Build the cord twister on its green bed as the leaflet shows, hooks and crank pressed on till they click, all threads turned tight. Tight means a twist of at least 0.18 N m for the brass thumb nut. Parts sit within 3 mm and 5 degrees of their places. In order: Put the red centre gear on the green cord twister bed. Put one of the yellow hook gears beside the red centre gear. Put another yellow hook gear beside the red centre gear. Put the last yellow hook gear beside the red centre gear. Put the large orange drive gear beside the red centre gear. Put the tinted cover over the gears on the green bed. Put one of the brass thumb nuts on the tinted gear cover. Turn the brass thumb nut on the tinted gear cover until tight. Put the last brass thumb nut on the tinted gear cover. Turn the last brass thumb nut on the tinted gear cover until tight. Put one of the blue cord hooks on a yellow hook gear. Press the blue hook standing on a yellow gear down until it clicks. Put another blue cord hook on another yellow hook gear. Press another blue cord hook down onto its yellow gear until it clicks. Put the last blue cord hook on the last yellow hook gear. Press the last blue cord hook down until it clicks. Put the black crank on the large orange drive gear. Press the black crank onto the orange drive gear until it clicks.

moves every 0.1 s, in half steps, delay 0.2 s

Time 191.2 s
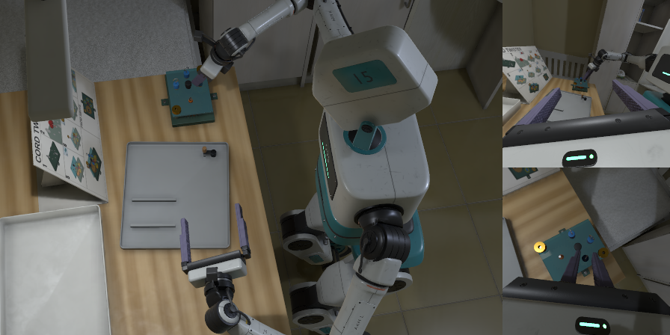C560 R484938577465592519546499589028e567875611 L498891443488510599593467515128e571918359

R503500498482504469500e461506487
R503500498483506470500
R503500498486506474500
R503502498490502480500
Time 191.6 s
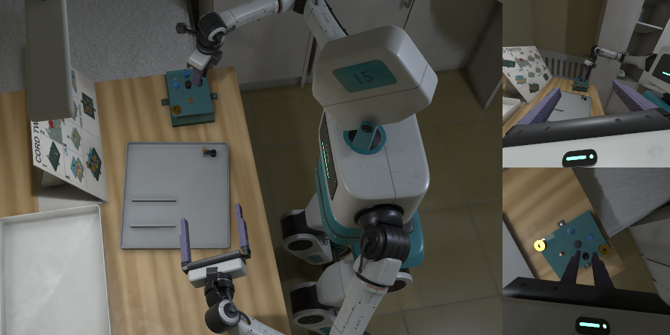C560 R484937577488599506548501587028e559878609 L498891443488510599593467515128e571918359

hold
hold
hold
R500500500500502500481
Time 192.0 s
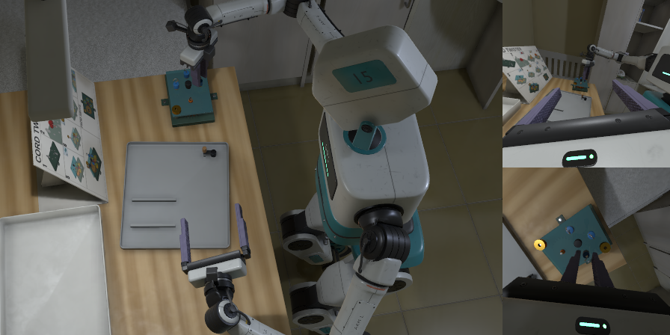C560 R485938576500600500550500587028e554879606 L498891443488510599593467515128e571918359

hold
hold
hold
hold
